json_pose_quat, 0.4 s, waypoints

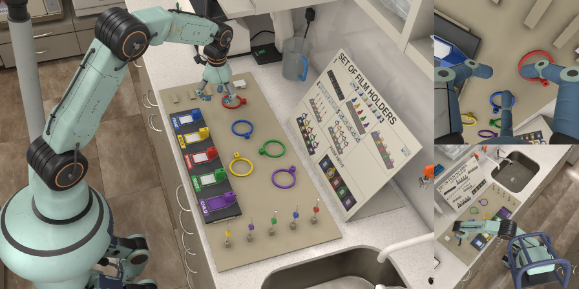R 473 234 61, 0 -1 -100, 100 0 0, 45, tips 0 -31 133, 27 15 133, -26 15 133. Base. Camera 145 -868 1086, 19 65 -74, 96 -29 -1
{"arm": {"position": [0.473, 0.234, 0.061], "rotation": [0.003, 0.707, 0.707, -0.005], "gripper": 0.045, "thumb": [0.000, -0.031, 0.133], "index": [0.027, 0.015, 0.133], "middle": [-0.026, 0.015, 0.133]}, "base": [0.000, 0.000, 0.000]}

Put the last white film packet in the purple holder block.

{"arm": {"position": [0.571, 0.334, 0.028], "rotation": [0.000, 0.708, 0.707, -0.003], "thumb": [0.000, -0.030, 0.133]}}
